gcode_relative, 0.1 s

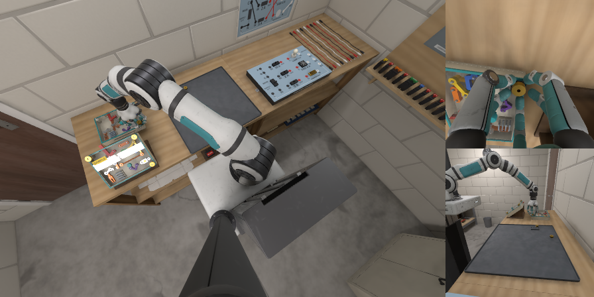R 642 349 61, 0 0 -100, -70 72 0, 33, tips 0 -25 146, 24 -8 147, 14 20 146, -15 20 147, -24 -8 147. Base. Camera -9 161 824, 31 -19 -93, -51 -86 0

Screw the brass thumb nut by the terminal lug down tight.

G91 G1 X0.4 Y-0.6 Z0.6 A-0.1 B-0.1 C11.6 S27.7
M100 (thumb) 0.0 2.0 0.0
M100 (index) -2.6 1.0 0.0
M100 (middle) -1.1 -1.5 0.0
M100 (ring) 1.4 -1.9 0.0
M100 (little) 2.6 1.0 0.0
